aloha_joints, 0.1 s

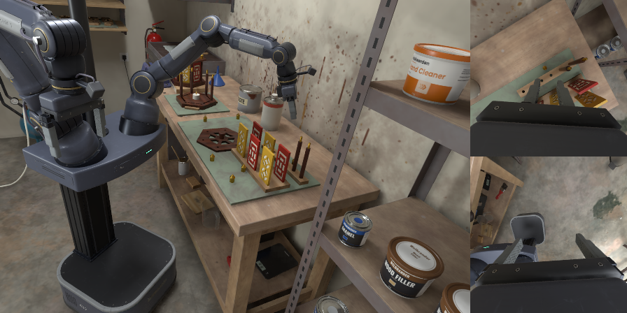R joints 9 -7 4 102 -20 84 -4, 330 -330 1187, 0 0 -100, 0 -100 0, 110. L joints 19 39 29 61 -46 68 26, 645 337 1119, 32 9 -94, 28 -96 0, 34. Torso joints 577. Base. Camera 897 -729 1546, -35 79 -51, 89 45 10
[0.330, 0.685, 0.498, 1.057, -0.804, 1.195, 0.452, 0.31, 0.160, -0.124, 0.061, 1.776, -0.343, 1.459, -0.065, 1.00, 0.577, 0.000, 0.000, 0.000]

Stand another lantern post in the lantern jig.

[0.247, 0.832, 0.494, 0.880, -0.828, 1.216, 0.361, 0.31, 0.160, -0.124, 0.061, 1.776, -0.342, 1.460, -0.065, 1.00, 0.577, 0.000, 0.000, 0.000]
